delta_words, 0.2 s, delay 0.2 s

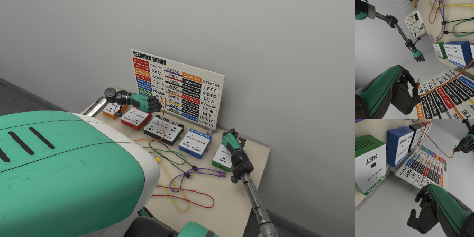R 270 730 624, 60 17 78, -79 -1 61, 11, tips 18 29 106, 18 66 108, 6 44 74, -10 40 66, -21 39 60. L -88 626 738, 80 23 56, -57 -1 82, 0, tips 19 -37 106, 18 -55 109, 7 -45 62, -10 -43 56, -22 -42 50. Base. Camera 917, -1 70 71, 100 1 0

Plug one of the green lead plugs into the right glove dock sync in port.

R right 0 close 1t500499500i500500500m500500500r500500500l500500500 L right 49 down 46 away 5 tipnear 1 ccw 7 tipleft 1t501489495i503511492m500500500r500500500l500500500 B500500500
